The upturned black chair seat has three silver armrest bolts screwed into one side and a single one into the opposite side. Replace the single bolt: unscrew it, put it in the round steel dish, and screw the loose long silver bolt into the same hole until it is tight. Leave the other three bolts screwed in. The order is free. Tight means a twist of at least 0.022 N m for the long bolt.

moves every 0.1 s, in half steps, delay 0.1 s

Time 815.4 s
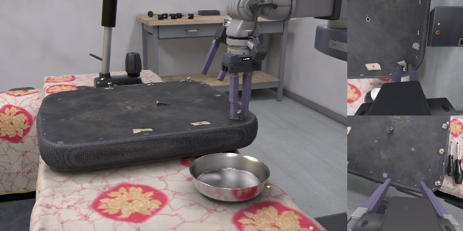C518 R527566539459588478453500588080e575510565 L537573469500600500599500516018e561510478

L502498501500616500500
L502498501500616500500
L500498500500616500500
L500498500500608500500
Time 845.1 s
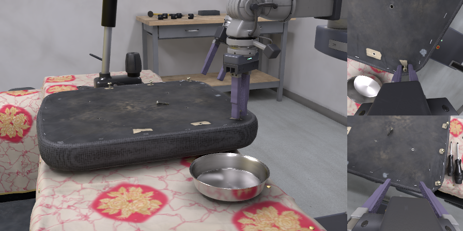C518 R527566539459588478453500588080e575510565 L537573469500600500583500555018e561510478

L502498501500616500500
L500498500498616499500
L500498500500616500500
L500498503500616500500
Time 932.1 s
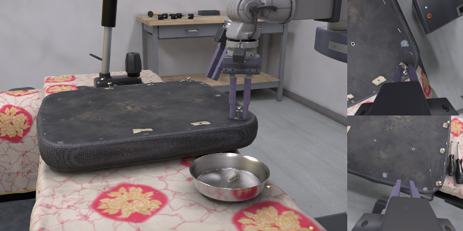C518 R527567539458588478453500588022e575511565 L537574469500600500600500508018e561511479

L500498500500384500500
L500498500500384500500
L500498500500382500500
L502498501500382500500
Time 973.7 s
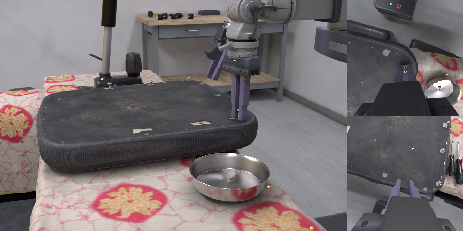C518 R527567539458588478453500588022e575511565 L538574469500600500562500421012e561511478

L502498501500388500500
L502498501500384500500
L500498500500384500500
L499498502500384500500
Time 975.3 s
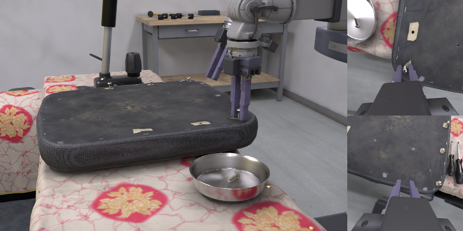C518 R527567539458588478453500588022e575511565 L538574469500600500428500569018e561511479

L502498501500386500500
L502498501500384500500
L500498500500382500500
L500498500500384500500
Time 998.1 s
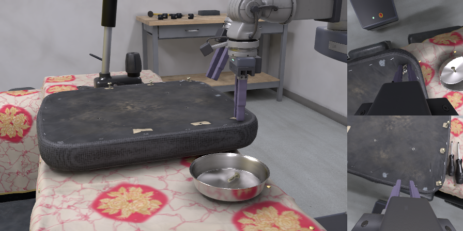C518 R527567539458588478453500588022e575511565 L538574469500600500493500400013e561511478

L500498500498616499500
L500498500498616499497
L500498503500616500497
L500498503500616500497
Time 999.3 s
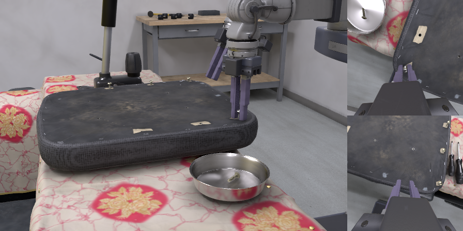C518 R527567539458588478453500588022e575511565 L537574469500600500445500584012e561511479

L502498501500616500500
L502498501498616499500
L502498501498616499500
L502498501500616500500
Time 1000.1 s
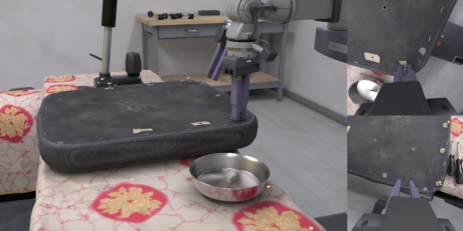C518 R527567539458588478453500588022e575511565 L538574469500600500589500546012e561511478

L500498500499616502500
L500498500499616502500
L502498501500616500500
L502498501500616500500
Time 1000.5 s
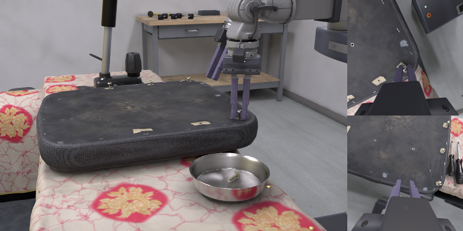C518 R527567539458588478453500588022e575511565 L538574469500600500594500466012e561511478

L500498500500608500500
L500498500500568500500
L500498500500528500500
hold
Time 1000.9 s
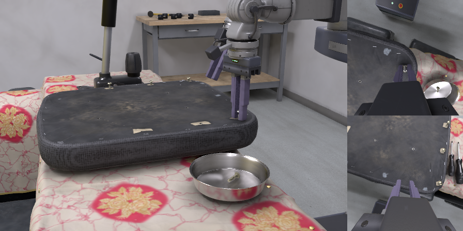C518 R527567539458588478453500588022e575511565 L537574469500600500557500418012e561511478

hold
L502498501500496500506
L502498501500488500500
L502498501500450500500
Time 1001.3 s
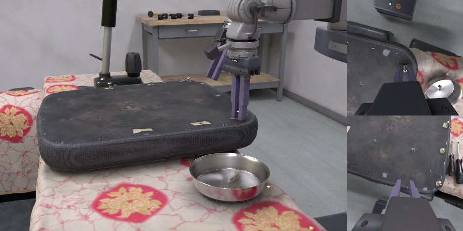C518 R527567539458588478453500588022e575511565 L538574469500600500557500418012e561511478

L499498502500410500500
L499498502500388500500
L500498500500386500500
L502498501500384500500
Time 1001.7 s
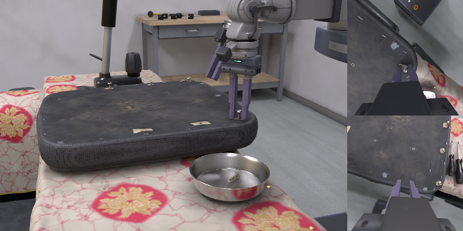C518 R527567539458588478453500588022e575511565 L537574469500600500594500467018e561511478

L502498501500382500500
L500498500500382500500
L500498500500382500500
L500498500500384500500
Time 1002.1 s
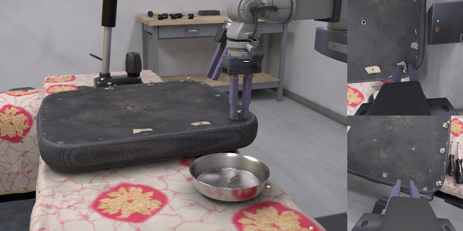C518 R527567539458588478453500588022e575511565 L537574469500600500588500548018e561511478

L502498501500384500500
L502498501500384500500
L500498500500384500500
L500498500500384500500
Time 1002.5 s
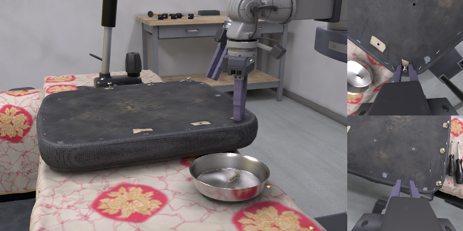C518 R527567539458588478453500588022e575511565 L538574469500600500523500597018e561511479

L500498500500384500500
L502498501500384500500
L500498500502384501500
L500498500502382501500
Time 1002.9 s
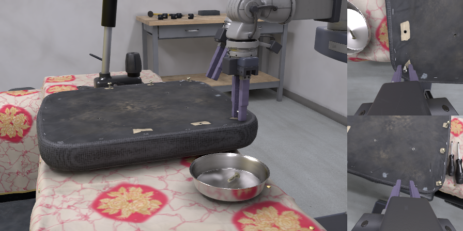C518 R527567539458588478453500588022e575511565 L538574469500600499444500583018e561511479

L500498500500382500500
L502498501500386500500
L502498501500384500500
L500498500500382500500
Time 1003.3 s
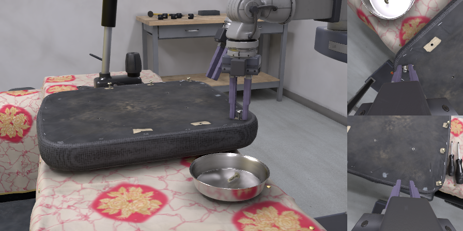C518 R527567539458588478453500588022e575511565 L538574469500600500401500514018e561511479

L500498500500384500500
L500498500502384501500
L502498501502386501500
L500498500500384500500
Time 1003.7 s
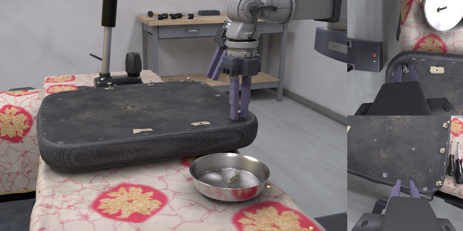C518 R527567539458588478453500588022e575511565 L538574469500600500423500436018e561511478

L499498502500384500500
L499498502500384500500
L502498501500390500500
L502498501500430500500
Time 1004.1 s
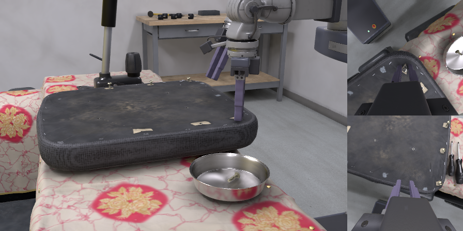C518 R527567539458588478453500588022e575511565 L537574469500600500495500400018e561511478

hold
hold
hold
L500498500500502500492
L500498500500512500500
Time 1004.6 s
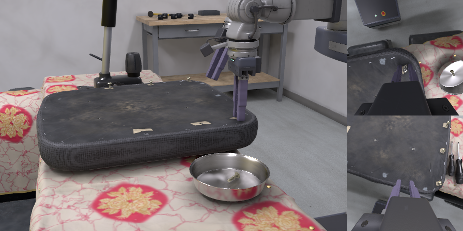C518 R527567539458588478453500588022e575511565 L538574469500600500516500401018e561511478

L500498500500550500500
L500498500500590500500
L502498501500610500500
L502498501499614502500
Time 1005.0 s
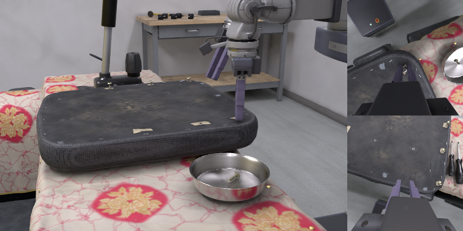C518 R527567539458588478453500588022e575511565 L537574469500600500473500404013e561511478

L500498500499618502497
L500498500500616500497
L502498501498616499497
L502498501498616499497
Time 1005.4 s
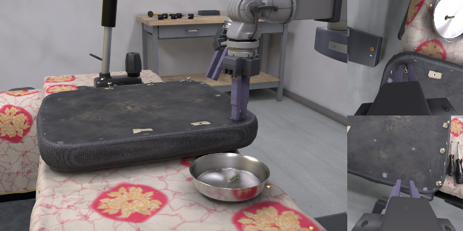C518 R527567539458588478453500588022e575511565 L537574469500600500411500455013e561511479

L500498500500616500497
L500498500500616500497
L500498500500616500497
L500498500498616499497
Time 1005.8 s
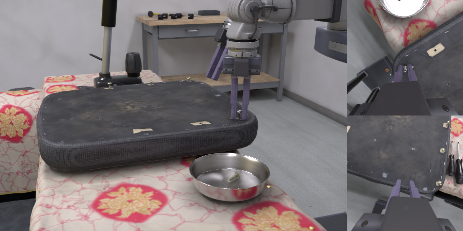C518 R527567539458588478453500588022e575511565 L538574469500600500407500536012e561511478

L500498500500614500497
L500498500500616500505
L500498500500616500500
L502498501499618502500
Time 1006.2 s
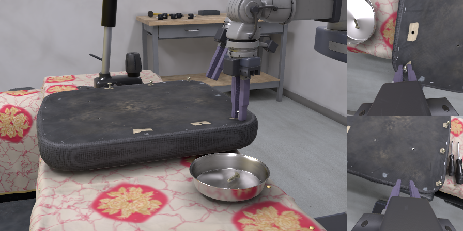C518 R527567539458588478453500588022e575511565 L538574469500600500463500593012e561511478

L500498503499618502500
L502498501500618500500
L500498500498616499500
L500498500498616499500
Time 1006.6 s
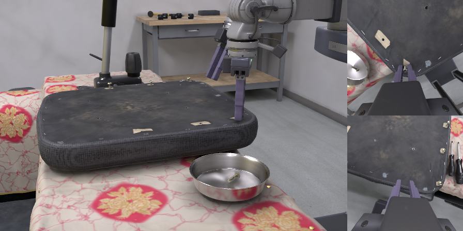C518 R527567539458588478453500588022e575511565 L538574469500600500545500589012e561511478

L502498501500616500500
L502498501500618500500
L502498501500616500500
L500498500500616500500
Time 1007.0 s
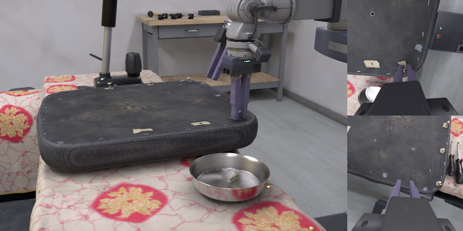C518 R527567539458588478453500588022e575511565 L538574469500600500596500527012e561511479

L500498500500616500500
L500498500499618502500
L500498500499616502500
L500498500500608500500
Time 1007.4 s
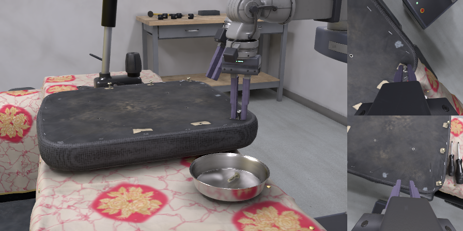C518 R527567539458588478453500588022e575511565 L538574469500600500584500447012e561511479

L500498500500570500500
hold
hold
hold
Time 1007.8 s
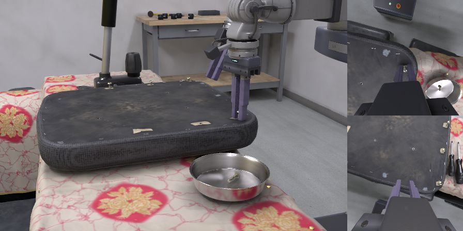C518 R527567539458588478453500588022e575511565 L538574469500600500556500417012e561511479

L499498502500498500510
L499498502500488500506
L500498500500450500500
L500498500500410500500
L502498501500388500500
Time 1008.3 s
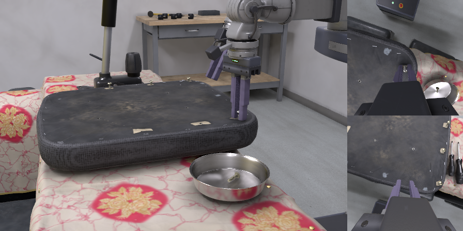C518 R527567539458588478453500588022e575511565 L537574469500600500574500432018e561511478

L502498501500384500500
L502498501500384500500
L502498501500386500500
L502498501500384500500
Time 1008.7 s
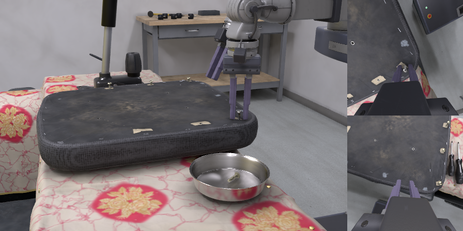C518 R527567539458588478453500588022e575511565 L538574469500600500600500509018e561511478

L499498502500384500500
L499498502500384500500
L500498500500384500500
L500498500500384500500
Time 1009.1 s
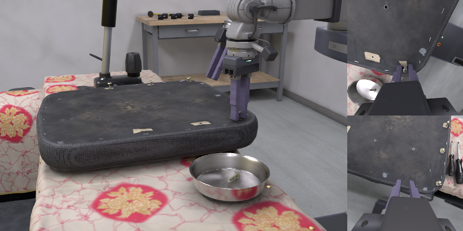C518 R527567539458588478453500588022e575511565 L537574469500600500561500580018e561511479

L500498500500384500500
L502498501500384500500
L502498501500384500500
L502498501500384500500
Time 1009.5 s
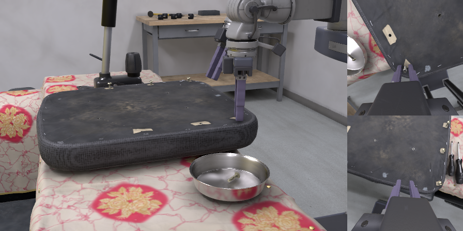C518 R527567539458588478453500588022e575511565 L538574469500600500482500598018e561511479

L500498500500384500500
L500498500500384500500
L500498500500384500500
L500498500500386500500
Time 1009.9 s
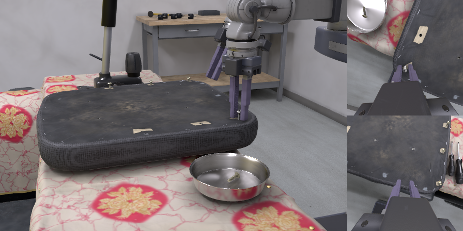C518 R527567539458588478453500588022e575511565 L537574469500600500415500553018e561511479

L500498500499386502500
L502498501499384502500
L502498501502382501500
L500498500502384501500
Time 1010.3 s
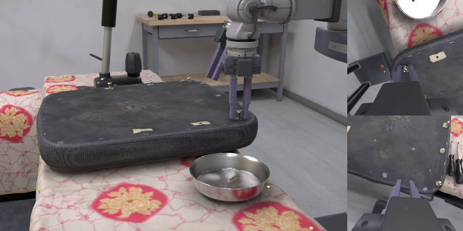C518 R527567539458588478453500588022e575511565 L538574469500600499404500473018e561511479

L500498500500384500500
L500498500500384500500
L502498501500382500500
L500498500500384500500
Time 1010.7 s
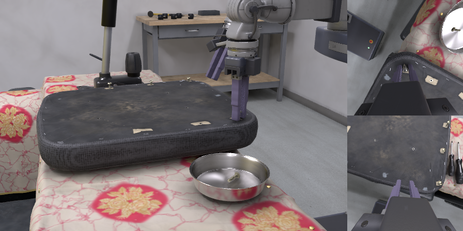C518 R527567539458588478453500588022e575511565 L537574469500600500455500411018e561511478

L499498502500392500500
L500498500500430500500
L502498501499472502500
hold
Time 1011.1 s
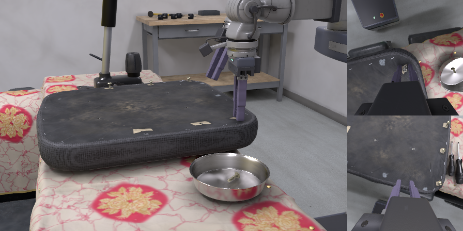C518 R527567539458588478453500588022e575511565 L537574469500600500515500401018e561511479

L502498501500500500500
L500498500500502500492
L500498500500504500500
L500498500500512500500
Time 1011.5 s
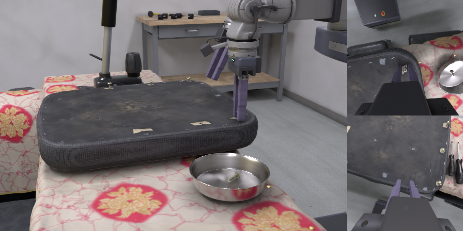C518 R527567539458588478453500588022e575511565 L537574469500600500516500401016e561511479

L502498501500548500500
L502498501500590500500
L502498501500612500497
L500498500500616500497
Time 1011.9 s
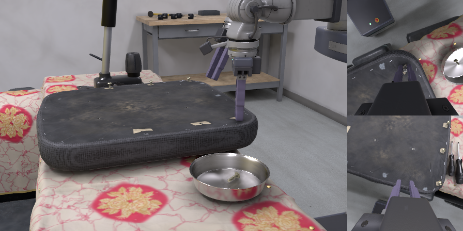C518 R527567539458588478453500588022e575511565 L538574469500600500473500404013e561511479

L500498500500616500497
L502498501498616499497
L502498501498616499497
L500498500500616500497
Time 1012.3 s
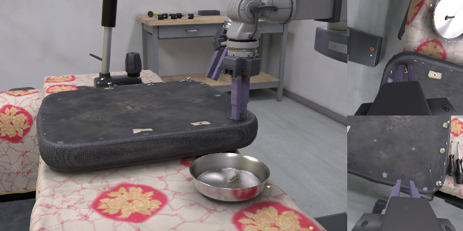C518 R527567539458588478453500588022e575511565 L538574469500600500410500456012e561511479

L500498500500614500497
L502498501500618500497
L502498501500618500497
L502498501500616500497
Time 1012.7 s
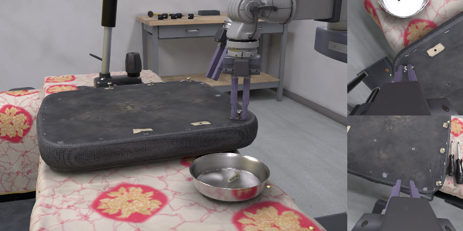C518 R527567539458588478453500588022e575511565 L538574469500600500407500537012e561511478

L500498500498616499497
L500498500498616499497
L500498503500616500500
L500498503500616500500
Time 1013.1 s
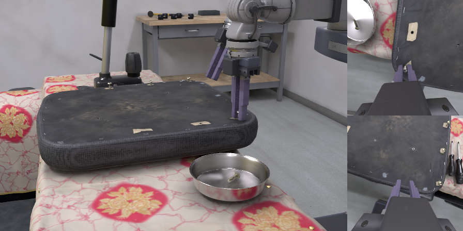C518 R527567539458588478453500588022e575511565 L538574469500600500464500593012e561511479

L500498500500616500500
L500498500500616500497
L502498501500618500500
L502498501499616502500
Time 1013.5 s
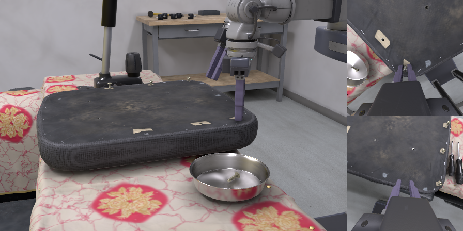C518 R527567539458588478453500588022e575511565 L538574469500600500546500589012e561511478

L502498501499616502500
L500498500500616500500
L500498500500616500500
L502498501500614500500
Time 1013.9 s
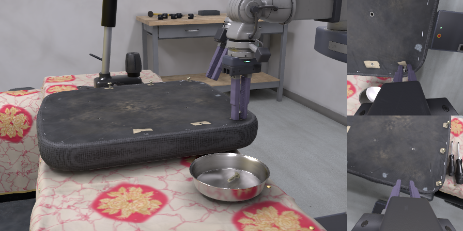C518 R527567539458588478453500588022e575511565 L537574469500600500597500526012e561511478

L502498501500614500500
L500498503500616500500
L499498502499618502500
L500498500499610502500
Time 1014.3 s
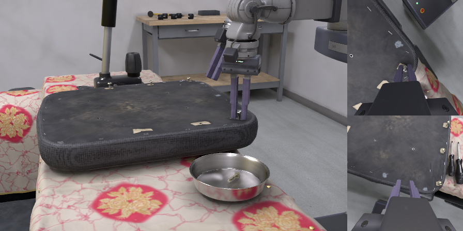C518 R527567539458588478453500588022e575511565 L538574469500600500584500446012e561511478

L502498501500570500500
L502498501500526500500
L502498501500504500500
hold
